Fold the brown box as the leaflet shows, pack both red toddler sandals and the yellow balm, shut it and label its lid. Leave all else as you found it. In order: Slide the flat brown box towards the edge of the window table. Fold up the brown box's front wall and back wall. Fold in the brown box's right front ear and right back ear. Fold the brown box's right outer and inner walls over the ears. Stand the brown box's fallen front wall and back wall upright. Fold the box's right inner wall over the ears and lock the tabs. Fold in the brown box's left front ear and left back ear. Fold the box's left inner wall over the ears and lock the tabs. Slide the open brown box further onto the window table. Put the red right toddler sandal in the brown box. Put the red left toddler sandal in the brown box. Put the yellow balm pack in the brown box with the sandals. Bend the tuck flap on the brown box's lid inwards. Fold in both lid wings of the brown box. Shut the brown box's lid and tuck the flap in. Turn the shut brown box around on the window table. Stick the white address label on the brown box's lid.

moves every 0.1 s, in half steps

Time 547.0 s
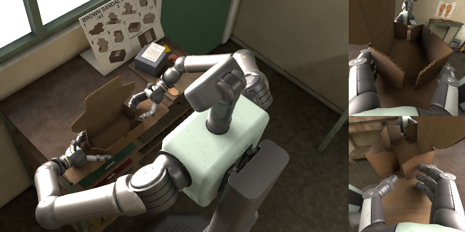C554 R484864517435539434429501570040t500471645i523530646m500528646r477528646e592792538 L445866476569521569571500429126t500584640i523429647m500430645r477430645e427795372

R451498434503498497500i500497501e469514496
R443498422503494497500i500496502 Lt500474511m500512503r500515503
R441500432504496496500i500497501
R454498450i500499501
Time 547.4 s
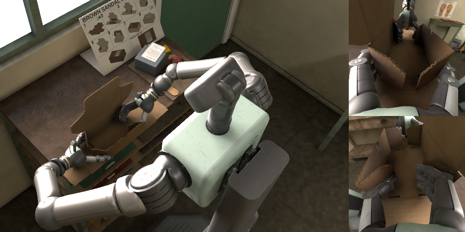C554 R473864504437542434428501569039t500472645i523526647m500528646r477528646e585795536 L445866475569521569571499429126t500585639i523430647m500431646r477431645e427795371

R502498496501500499500
R546498542t500498500i500501500
R569498570i500502500
R568498568i500503500 Lt500482508i500506502m500508503r500512503
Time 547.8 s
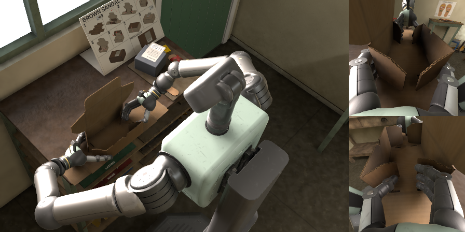C554 R480864510437543435428501569040t500470645i523526647m500528646r477528646e590793537 L445866475570521569570499429126t500585640i523430647m500431646r477430645e427795372

R553498555t500500501 Lt500494503i500502501m500503501r500504501
R538498539t500501500 Lt500501499i500499500m500501500r500500501
R531500531t500501500 L501504499m500499500r500499500
R528498528 L501502499t500501500i500500501
